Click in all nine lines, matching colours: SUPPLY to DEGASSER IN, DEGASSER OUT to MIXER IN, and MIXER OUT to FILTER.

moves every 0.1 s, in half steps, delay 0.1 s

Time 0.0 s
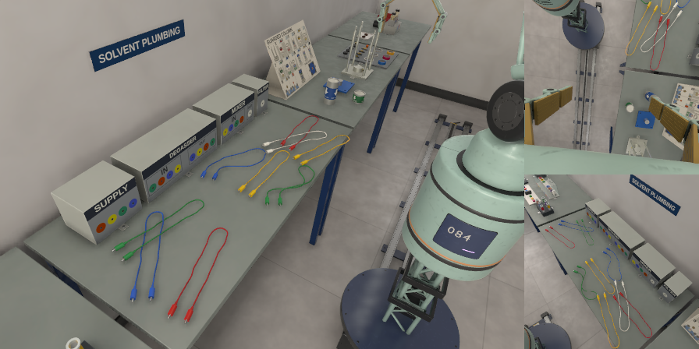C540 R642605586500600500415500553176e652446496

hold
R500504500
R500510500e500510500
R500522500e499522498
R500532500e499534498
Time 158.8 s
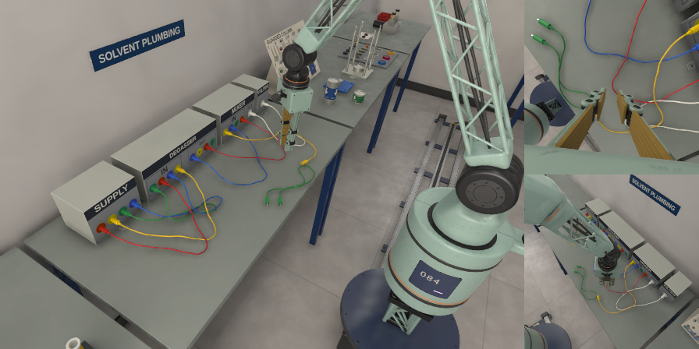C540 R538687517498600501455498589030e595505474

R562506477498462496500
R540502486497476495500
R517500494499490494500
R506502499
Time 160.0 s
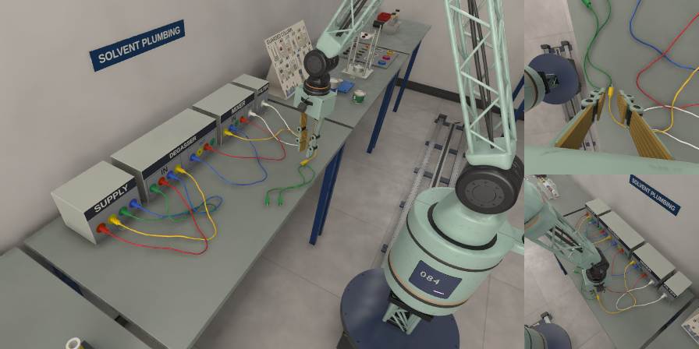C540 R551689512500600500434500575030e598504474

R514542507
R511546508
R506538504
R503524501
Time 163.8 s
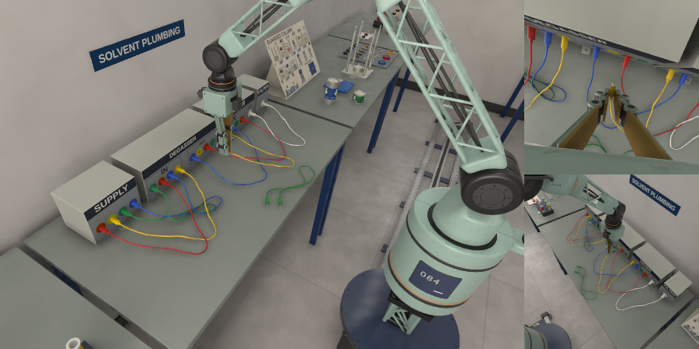C540 R471683501502600500546499589012e555529466

R450526510501512506500
R461532516
R475524514
R488512508
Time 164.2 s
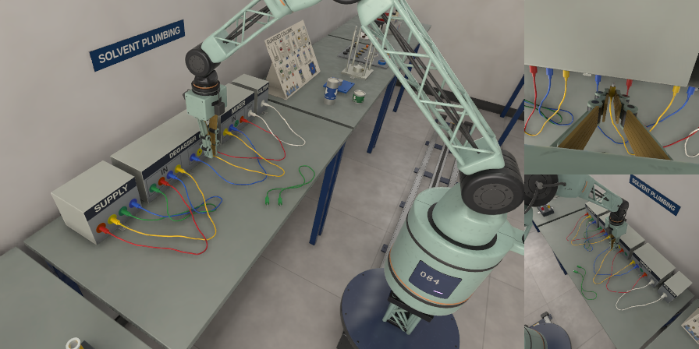C540 R460688503501600500552499585012e548536468

R495504504
hold
R500502500
hold
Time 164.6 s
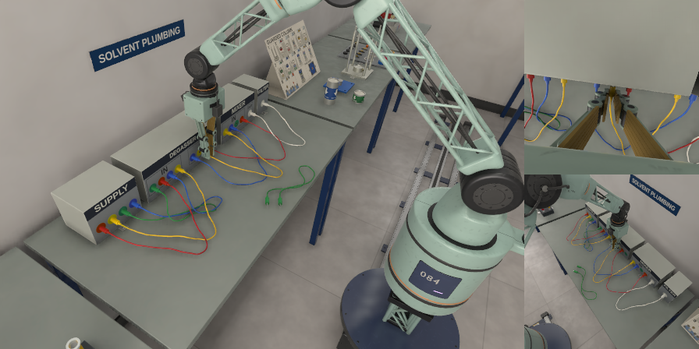C540 R459689504500600500552500585012e548536468

hold
R495500504
R492502506
R490502507
R490502507
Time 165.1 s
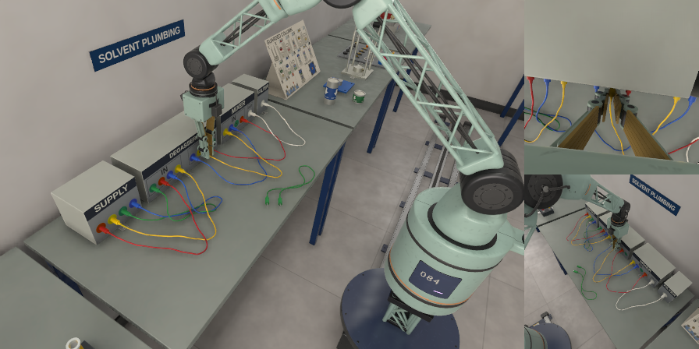C540 R458690504500600500552500585012e547537469

R488500508
R485500509
R483500510
R481500511
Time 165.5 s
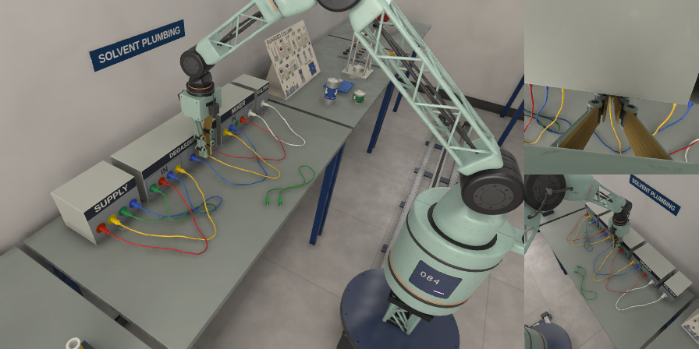C540 R456690506501600500552500585012e545539470

hold
hold
R495500503
R500500500
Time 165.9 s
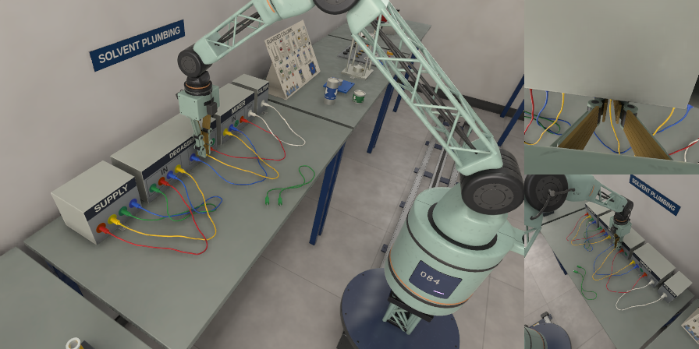C540 R455690506501600500552500585012e545540470

R502500499
hold
hold
R500500500499500498517
